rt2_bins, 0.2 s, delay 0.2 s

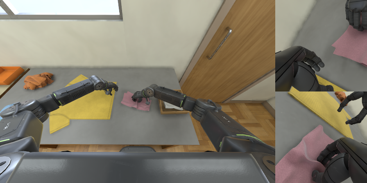R 495 4 791, 0 2 -100, 30 96 2, 22, tips 13 25 102, 17 58 104, 3 61 104, -10 59 102, -23 60 92. L 540 189 852, -7 5 -100, -82 57 8, 40, tips 12 -13 104, 18 -66 105, 3 -66 105, -11 -65 102, -23 -67 92. Base. Head 0 54. Camera 126 1 1445, 58 0 -82, 0 -100 0

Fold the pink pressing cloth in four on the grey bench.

0 127 128 127 127 129 128 179 128 127 129 128 129 129 128 128 129 128 127 128 128 127 128 128 128 128 128 128 128 128 128 128 128 128 128 128 128 128 128 128 128 128 128 128 128 128 128 128 128 128
